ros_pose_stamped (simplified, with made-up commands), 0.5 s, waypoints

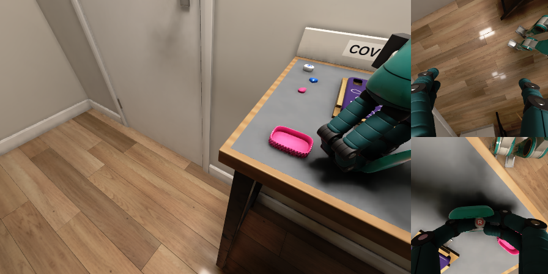R 315 -215 12, 0 0 -100, -14 99 0, 12, tips 0 -16 129, 12 13 131, -12 13 130. L 456 358 236, 0 0 -100, -90 -43 0, 126, tips 0 75 145, 12 -74 147, -12 -74 147. Base. Head -6 45. Camera 189 -8 193, 71 -7 -70, -10 -99 0
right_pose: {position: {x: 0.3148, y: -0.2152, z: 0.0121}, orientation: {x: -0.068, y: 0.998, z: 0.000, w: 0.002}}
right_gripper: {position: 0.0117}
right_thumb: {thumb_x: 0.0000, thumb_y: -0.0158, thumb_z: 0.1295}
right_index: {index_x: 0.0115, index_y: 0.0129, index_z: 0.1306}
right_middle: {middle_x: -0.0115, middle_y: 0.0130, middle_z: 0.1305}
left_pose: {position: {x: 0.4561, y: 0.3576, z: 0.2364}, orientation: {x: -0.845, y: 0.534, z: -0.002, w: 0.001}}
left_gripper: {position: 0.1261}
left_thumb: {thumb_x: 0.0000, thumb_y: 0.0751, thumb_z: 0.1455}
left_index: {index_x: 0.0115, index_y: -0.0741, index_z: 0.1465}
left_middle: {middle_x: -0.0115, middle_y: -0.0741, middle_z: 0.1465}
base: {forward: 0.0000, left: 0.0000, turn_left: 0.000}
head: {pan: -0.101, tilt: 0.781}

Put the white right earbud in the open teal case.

right_pose: {position: {x: 0.3156, y: -0.2152, z: 0.0164}, orientation: {x: -0.068, y: 0.998, z: 0.000, w: 0.002}}
right_gripper: {position: 0.0000}
right_thumb: {thumb_x: 0.0000, thumb_y: -0.0125, thumb_z: 0.1268}
right_index: {index_x: 0.0115, index_y: 0.0104, index_z: 0.1294}
right_middle: {middle_x: -0.0115, middle_y: 0.0106, middle_z: 0.1294}
left_pose: {position: {x: 0.4561, y: 0.3576, z: 0.2368}, orientation: {x: -0.845, y: 0.534, z: -0.002, w: 0.001}}
base: {forward: 0.0001, left: -0.0001, turn_left: 0.000}
head: {pan: -0.099, tilt: 0.780}
